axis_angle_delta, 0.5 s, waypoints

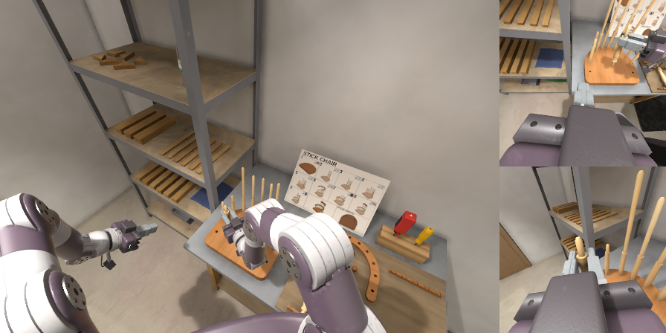R 551 -40 1029, 95 28 -14, 29 -96 3, 21. L 511 225 1074, 50 -65 -57, -81 -59 -3, 0. Base. Camera 24 -16 1773, 71 -16 -69, -22 -98 0

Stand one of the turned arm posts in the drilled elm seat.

right position: 5.5 5.7 -5.5; rotation: 0.44 -0.80 0.41 9.4; gripper: 0.0
left position: 0.0 0.0 0.0; rotation: 0.30 0.05 -0.95 0.1; gripper: 0.0
base: 0.0 0.0 0.0
